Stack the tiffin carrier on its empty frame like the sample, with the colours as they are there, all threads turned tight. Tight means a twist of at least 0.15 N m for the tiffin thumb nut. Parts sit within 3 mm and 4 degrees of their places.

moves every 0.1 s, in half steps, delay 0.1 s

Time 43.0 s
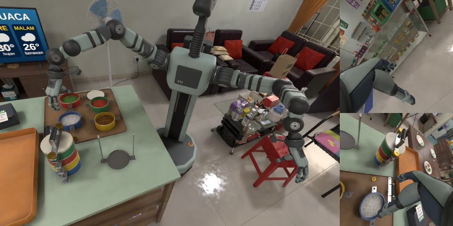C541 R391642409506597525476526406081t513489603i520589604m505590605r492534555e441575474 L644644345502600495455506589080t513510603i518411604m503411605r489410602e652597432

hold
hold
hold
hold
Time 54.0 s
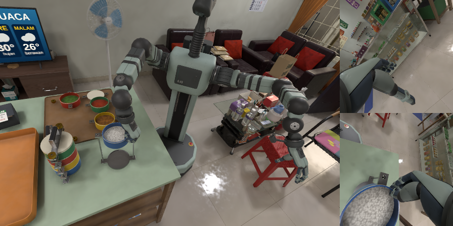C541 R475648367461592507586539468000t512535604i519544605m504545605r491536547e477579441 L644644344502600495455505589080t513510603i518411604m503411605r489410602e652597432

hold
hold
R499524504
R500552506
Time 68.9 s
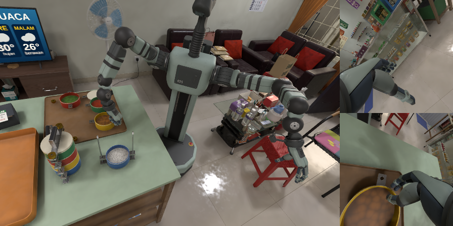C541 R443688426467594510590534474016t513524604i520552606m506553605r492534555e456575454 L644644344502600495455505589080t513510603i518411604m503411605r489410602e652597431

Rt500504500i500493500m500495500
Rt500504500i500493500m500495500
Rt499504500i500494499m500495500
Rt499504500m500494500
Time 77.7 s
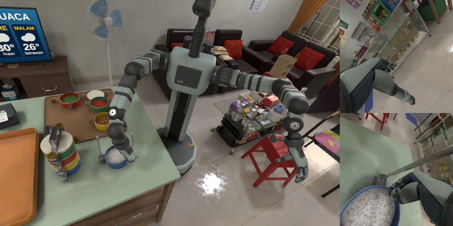C541 R474687367473596510590529468000t512532604i520541605m503541605r492536547e471604433 L644644344502600495455505589080t513510603i518411604m503411605r489410602e652597432

R500498503501500501500i497488494
R500498503503498503500
R501500504504498504500
hold
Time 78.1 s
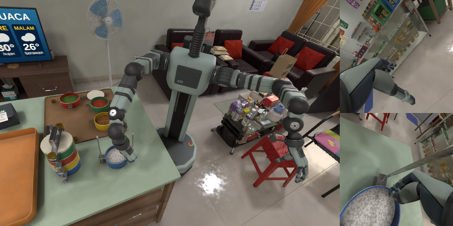C541 R474687367472595511590530469000t511532604i515541605m503541605r492536547e471605433 L644644344502600495455505589080t513510603i518411604m503411605r489410602e652597432

R499498504
R499498504
R499500504500500503500
R500502503t503523489i502489495
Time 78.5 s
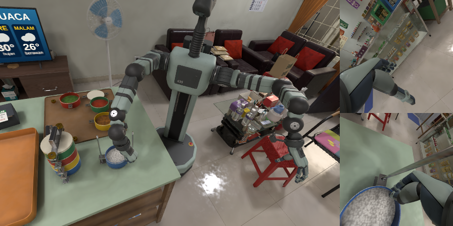C541 R475688367470595512590532470000t511532604i514541605m503541605r492536547e472605432 L644644344502600495455505589080t513510603i518411604m503411605r489410602e652597432

R501502504500500503500
R501500504499500504500
hold
R500500503
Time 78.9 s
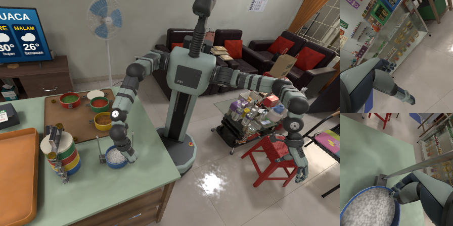C541 R475688367469594512589533470000t511532604i515541605m503541605r492536547e473605432 L644644344502600495455505589080t513510603i518411604m503411605r489410602e652597432

hold
Rt502523490m502491495
hold
hold
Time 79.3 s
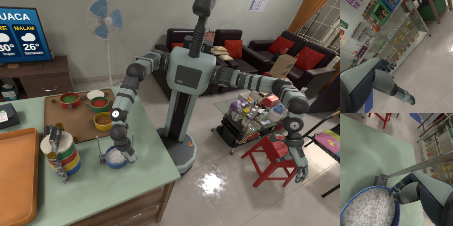C541 R475689367469594512589533470000t510532604i515541605m502541604r492536547e473605432 L644644344502600495455505589080t513510603i518411604m503411605r489410602e652597432

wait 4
R501500504t501512495i502493497m502495497
R501500504500498500500t500501500i500499500m500499500
R499500504500500500500t500499500i499501500m500501500
hold
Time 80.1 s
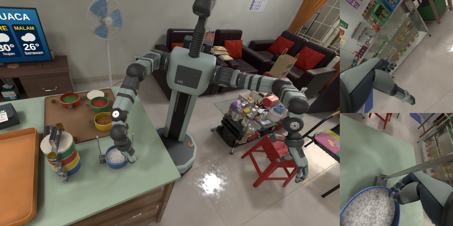C541 R475689367469594512589533470000t510529604i515541605m502541605r492536547e473605432 L644644345502600495455505589080t513510603i518411604m503411605r489410602e652597432

Rt500500499i499501500m499502500
R499500504500498500500i500502500m499502500
R499500504500500500500t501496500i500512501m500508501r500499503
Rt502492501i503514500m501511501r500499504
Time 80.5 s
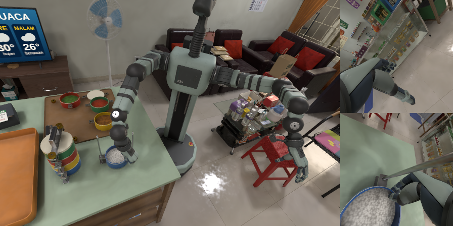C541 R475689368469594512589534470004t510528604i514545605m501545605r492535548e473605432 L644644344502600495455505589080t513510603i518411604m503411605r489410602e652597432

Rt502490501i504515500m502513501r500499505
Rm503511500r500499505
Ri503504500r500499504
Rt501499500
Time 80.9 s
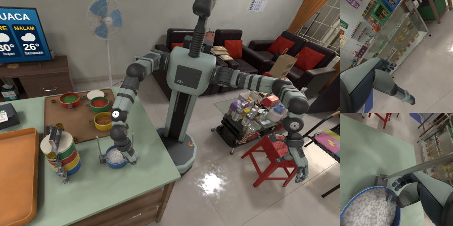C541 R475689368469594512589534470028t512519605i518560605m504559605r492534554e473605432 L644644345502600495455505589080t513510603i518411604m503411605r489410602e652597432

R500494503m501501500
R500472503
R500446503
R497422503
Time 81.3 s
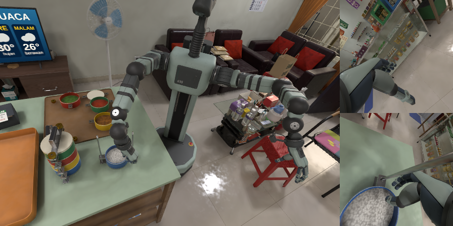C541 R475685367469594512589534470028t513519605i519560605m505560605r492534555e473603432 L644644344502600495455505589080t513510603i518411604m503411605r489410602e652597432

R499404504
R500396503
R500394503500502500500
R497392503
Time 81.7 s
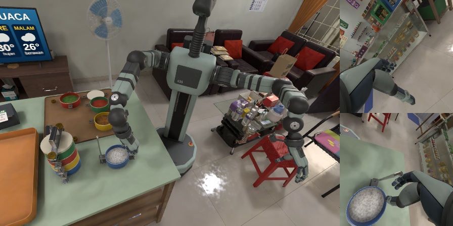C541 R475664367469594512589534470028t513519605i519560605m505560605r492534555e473592436 L644644345502600495455505589080t513510603i518411604m503411605r489410602e652597432

R496396507
R486418525
R473448549500498500500
R462492570
